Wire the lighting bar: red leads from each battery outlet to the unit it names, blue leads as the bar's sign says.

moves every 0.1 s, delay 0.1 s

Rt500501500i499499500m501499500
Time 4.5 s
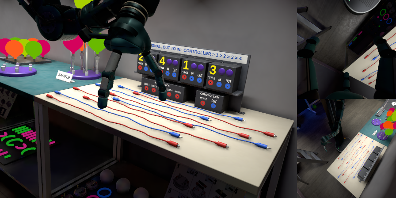C518 R489544388500600500546500589148t500416653i573542653m427542653e440510427

Rt500508501i491495501m509495501
Rt500527506i474485506m526485506
Rt500543506i471483505m529483505
Rt500544502i471483502m529483502
Rt500547492i476486498m524486498
Rt500547481i482490496m518490496
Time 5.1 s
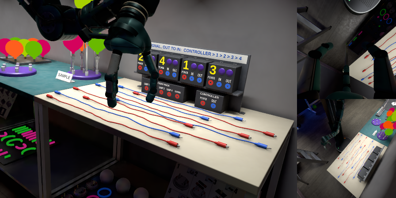C518 R489544388500600500546500589068t500464658i539523658m461523658e440510427

Rt500543472i488493495m512493495
Rt500536464
Rt500527469
Rt500516480
Rt500506488
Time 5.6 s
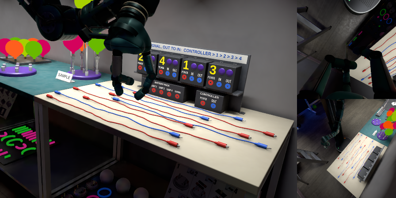C518 R489544388500600500546500589038t500527615i524514652m476514652e440510427

hold
Rt500500496
R505502508500500498500
R513505520500500495500
R520507533500499492500
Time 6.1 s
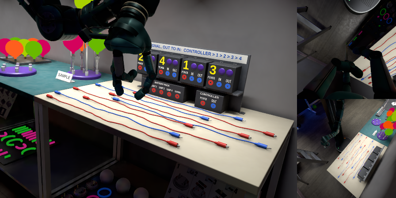C518 R490544390502600500546499589040t500530605i524514652m476514652e440511429

R524508541499499490500
R524509546500500489500
R522508547501500489500
R519507547502500489500t500500501
R517507548503500489500
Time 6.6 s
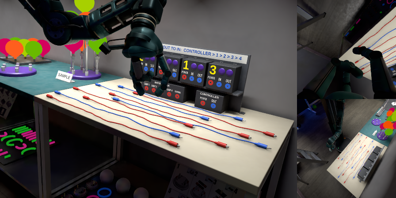C518 R503549413521598500544491589040t500530605i524514652m476514652e439515441

R515507549504500489500t500500501
R513506551504500489500
R510505551504500490500
R507504551505500490500
R504504551506501491500
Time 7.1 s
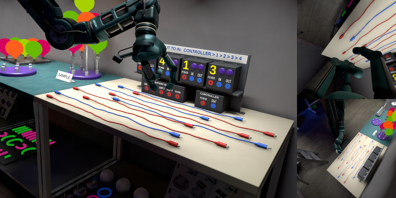C518 R511552439539592505541477588040t500530606i524514652m476514652e434520452

R502504551506501491500
R499504552506501492500
R496503552507501492500
R493503551508501492500
R491502551508501493500
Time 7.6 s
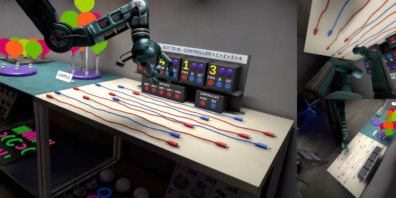C518 R512553467554583513538461584040t500530606i524514652m476514652e427524462

R488502550508501494500
R485502550509501494500
R481503549510501495500
R479502547510502495500
R476501546510502496500
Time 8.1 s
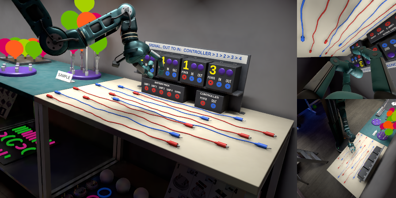C518 R505554495563574524535445575040t500530606i524514652m476514652e419528469

R473502545510502497500
R471502543510502498500
R468502541510502499500
R466502539511502499500
R463503537511503500500
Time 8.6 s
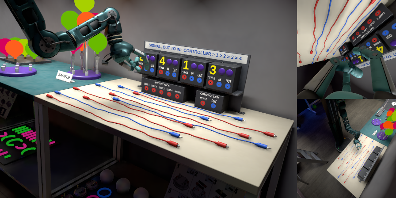C518 R491555518568565533535430563040t500530606i524514652m476514652e408531473

R461502534511503501500
R459502532511503502500
R457503528510503503500
R455504526510503504500
R455504522509502504500
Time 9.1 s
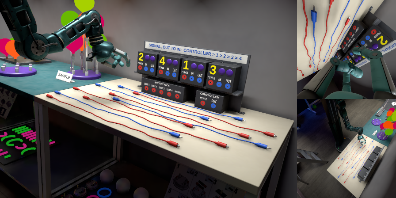C518 R469556536570559541541421546040t500530606i524514652m476514652e398534473

R456504518508502505500
R462503513507502505500
R471503509505502504500
R483502505503501502500
R493501502
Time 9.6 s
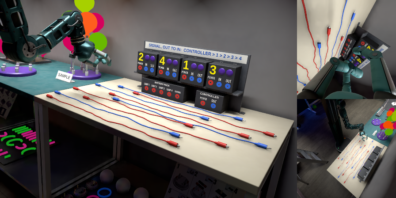C518 R450558545567559545548419534040t500530606i524514652m476514652e391535470

hold
hold
hold
hold
B500500496
B500500489
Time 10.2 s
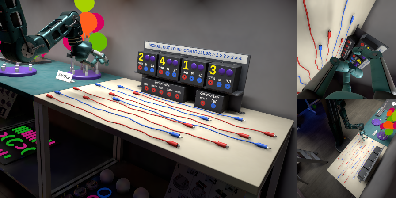C518 R449558545567559545548419533040t500530606i524514652m476514652e391536470

B500500481
B500500474
R501500499 B500500468
B500500461
B500500454
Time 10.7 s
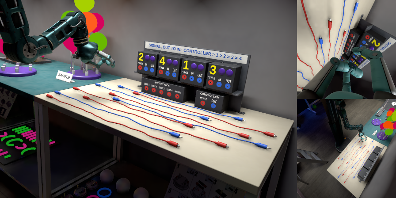C518 R460558536571559538551419528040t500530606i524514652m476514652e395536468

R501500500 B500500448
B500500443
B500500438
B500500433
B500500429
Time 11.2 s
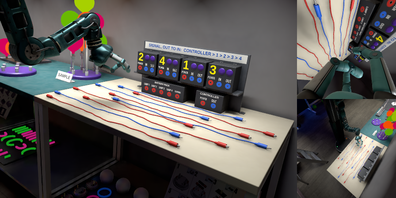C518 R481558515578559522556419516040t500530606i524514652m476514652e402535462

B500500425
R500500499 B500500422
R500500499500501500500 B500500419
B500500416
B500500415
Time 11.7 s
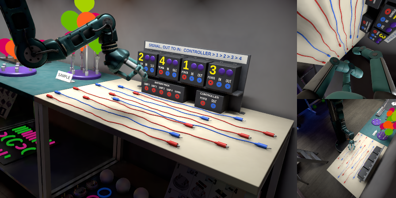C518 R500558479581559498559419499040t500530606i524514652m476514652e409535452

B500500414
B500500414
B500500414
B500500415
B500500416
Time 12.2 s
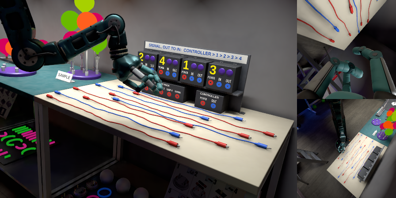C518 R508558437576559472555419481040t500530606i524514652m476514652e413535440

B500500419
B500500421
B500500425
B500500429
B500500434
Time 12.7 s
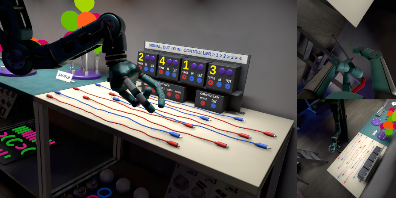C518 R503558398565559452548419466040t500530606i524514652m476514652e414535428

B500500439
R500500501 B500500444
B500500449
B500500456
B500500463
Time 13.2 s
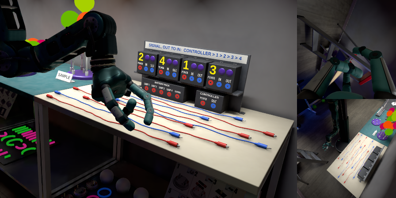C518 R493558373554559440540419457040t500530606i524514652m476514652e412535420

B500500470
B500500476
R501500501 B500500482
R501500501500499500500 B500500490
B502500497
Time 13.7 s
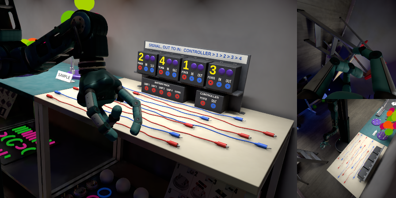C518 R488558363549559436536419454040t500530606i524514652m476514652e410535416

B509500500
B521500501
B534500501
B545500501
B554500500
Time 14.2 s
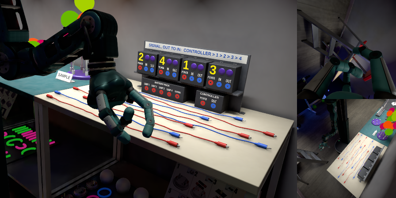C518 R500558359550558436536419454040t500530606i524514652m476514652e422536411

B561500500
R501500500 B564500500
B565500500
B564500500
B559500500
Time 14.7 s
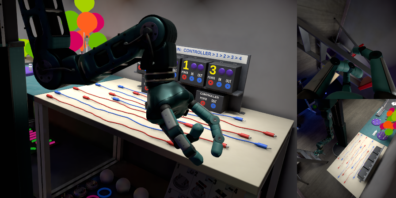C518 R532558345550559436536419454040t500530606i524514652m476514652e454535398

B551500500
B543500500
B533500500
B520500500
B508500501
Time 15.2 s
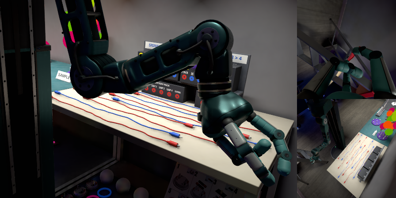C518 R551559336549559436537419454040t500530606i524514652m476514652e473535390

B501500505
B499500511
B499500520
B500500528
R502501500 B500500535
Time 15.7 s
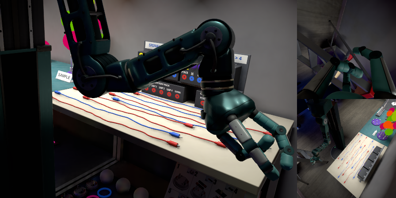C518 R554558343553559439539419456040t500530606i524514652m476514652e473535392

R501500501 B500500541
B500500548
R499499501 B500500555
B500500561
B500500566
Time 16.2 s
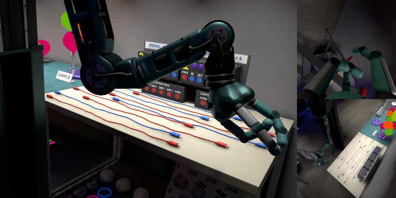C518 R564558367563559450546419464040t500530606i524514652m476514652e475535399

B500500570
R500500501 B500500574
B500500578
B500500581
B500500583
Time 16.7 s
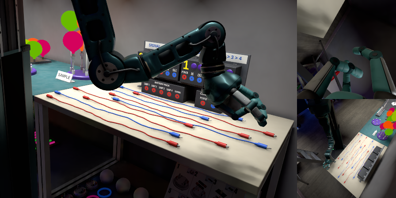C518 R570558404575559469554419478040t500530606i524514652m476514652e476535411

B500500585
B500500585
B500500586
B500500585
B500500584
